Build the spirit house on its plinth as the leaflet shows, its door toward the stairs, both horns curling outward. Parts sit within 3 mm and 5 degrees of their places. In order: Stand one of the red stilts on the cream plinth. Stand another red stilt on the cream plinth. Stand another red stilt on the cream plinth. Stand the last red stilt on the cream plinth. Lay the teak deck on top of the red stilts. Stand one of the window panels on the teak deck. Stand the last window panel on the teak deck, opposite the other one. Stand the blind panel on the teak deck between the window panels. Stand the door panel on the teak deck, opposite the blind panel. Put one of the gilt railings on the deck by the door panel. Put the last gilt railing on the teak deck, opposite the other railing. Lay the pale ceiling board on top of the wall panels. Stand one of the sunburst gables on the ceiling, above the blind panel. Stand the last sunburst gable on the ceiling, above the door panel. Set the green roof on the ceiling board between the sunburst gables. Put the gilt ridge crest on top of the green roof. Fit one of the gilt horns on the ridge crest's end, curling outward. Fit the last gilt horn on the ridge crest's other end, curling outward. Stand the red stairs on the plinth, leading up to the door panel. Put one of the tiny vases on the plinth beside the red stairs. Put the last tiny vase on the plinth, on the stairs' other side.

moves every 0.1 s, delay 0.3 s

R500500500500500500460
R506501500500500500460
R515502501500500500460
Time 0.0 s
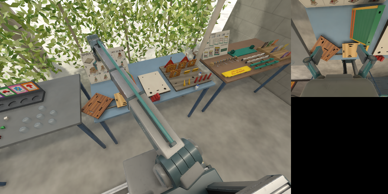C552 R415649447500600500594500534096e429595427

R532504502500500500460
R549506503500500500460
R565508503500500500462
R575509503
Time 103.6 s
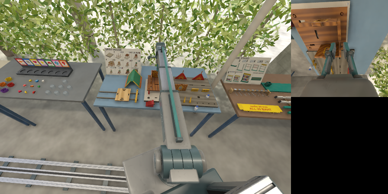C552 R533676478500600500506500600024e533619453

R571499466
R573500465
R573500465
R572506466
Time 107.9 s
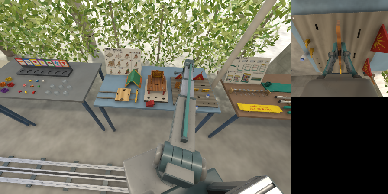C552 R592697450500600500506500600007e585637426

R467433500
R447451500
R433469500
R423486500
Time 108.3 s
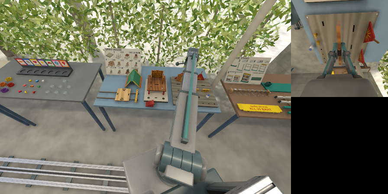C552 R591671450500600500507500600007e583615426

R419494501
R418499500
R419501500
R424507500
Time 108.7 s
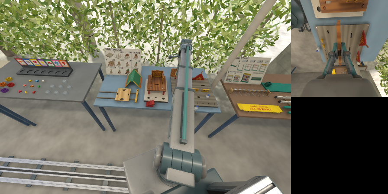C552 R571658450501600500507500600007e565603425

R433516500
R451535500
R469550501
R486556501
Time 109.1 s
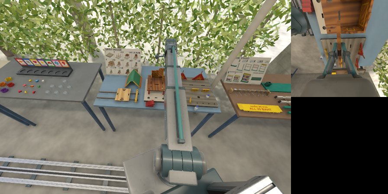C552 R543658450501600500507500600007e542604425

R495550500
R499536499
R500524499
R500513500
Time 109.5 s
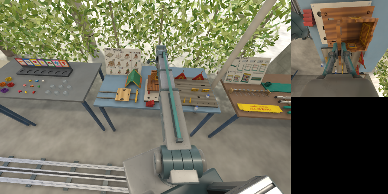C552 R530669450500600500506500600007e530616425

hold
hold
hold
hold
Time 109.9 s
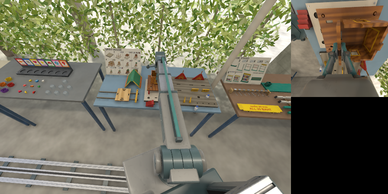C552 R530682450500600500506500600007e530625425

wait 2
R501500501
R501501503
R501502504
R501503505499500500500
R501504504
R500505503
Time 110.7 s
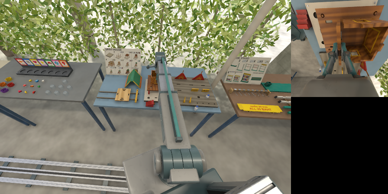C552 R530683450500600500506500600007e530625425

R500505501
R500506500
R500506500
R500507500
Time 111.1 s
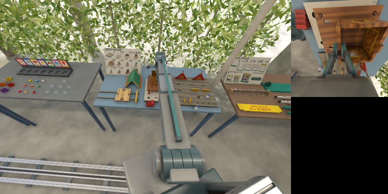C552 R530684452500600499506501600007e531626427

R500505500
hold
hold
R500502500500500500515
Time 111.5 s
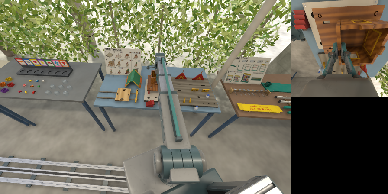C552 R530686452500600499506501600007e531628427

hold
hold
hold
hold
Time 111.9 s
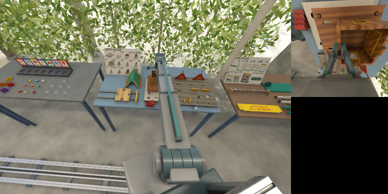C552 R530686452500600499507501600008e531628427

hold
R500495500
R500487500
R502477500500500500504
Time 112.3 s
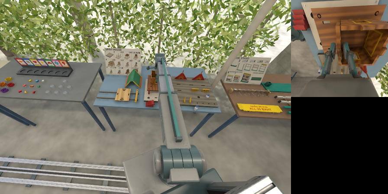C552 R530687452500600499507501600022e530629427

R505468500
R517469499
R535480498
R555493497
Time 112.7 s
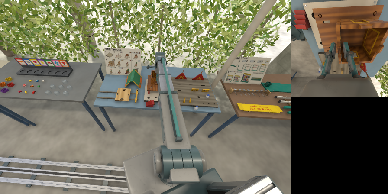C552 R530684452500600499506501600023e531626427

R570502497
R579505497
R583506496
R585506496
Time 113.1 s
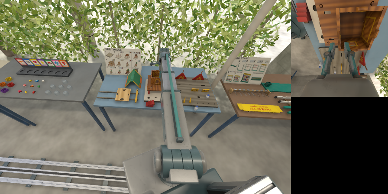C552 R540676451500600499507501600026e539619427

R585506496
R585507496
R585507496
R585507496
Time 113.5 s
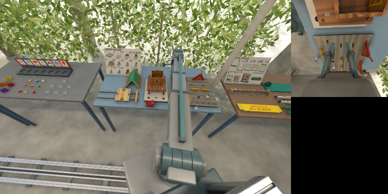C552 R567677450499600499507501600026e563621426

R585506496
R583512496
R580521496
R569537496
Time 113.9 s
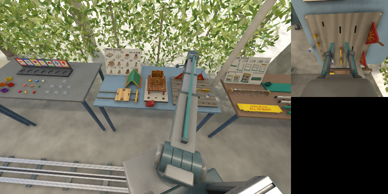C552 R596679449499600499506501600026e588623425

R552555497
R533565498
R516564499
R506551500
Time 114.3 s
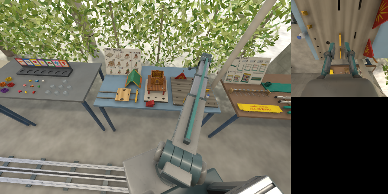C552 R620684448499600499506501600026e612628425

R500536500
R499521500
R499510500
hold
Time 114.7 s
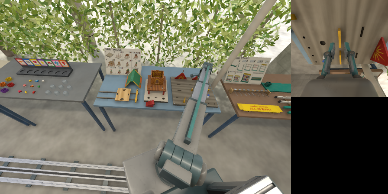C552 R629707449499600499506501600027e618647427

hold
hold
hold
R500500500
